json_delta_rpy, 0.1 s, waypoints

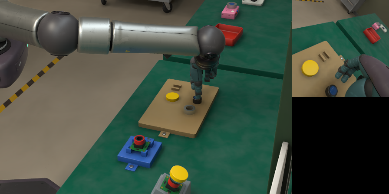R 650 -95 851, 0 0 -100, 7 100 0, 37, tips 15 21 124, 24 73 125, 6 73 125, -10 40 66, -22 39 59. Camera 471 -1248 1577, 2 84 -54, 100 -5 -3

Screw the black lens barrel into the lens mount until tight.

{"arm": {"position": {"x": 0.0, "y": 0.0, "z": -15.9}, "rotation": {"roll": -0.2, "pitch": 0.0, "yaw": -0.6}, "thumb": {"thumb_x": 0.0, "thumb_y": -0.7, "thumb_z": -0.1}, "index": {"index_x": 0.0, "index_y": 0.1, "index_z": 0.0}, "middle": {"middle_x": 0.0, "middle_y": 0.1, "middle_z": 0.0}, "ring": {"ring_x": 0.0, "ring_y": 0.0, "ring_z": 0.2}, "little": {"little_x": 0.2, "little_y": 0.0, "little_z": -0.6}}}
